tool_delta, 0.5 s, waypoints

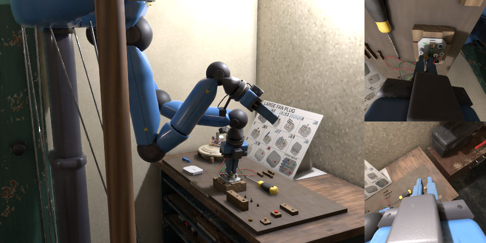R 279 290 1273, 77 64 -1, -1 0 -100, 14. L 179 551 1518, -7 97 25, -96 0 -27, 11. Base. Camera 638, 0 23 97, 100 2 0

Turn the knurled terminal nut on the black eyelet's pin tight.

R500500500 L502505500484501438515 B500500500
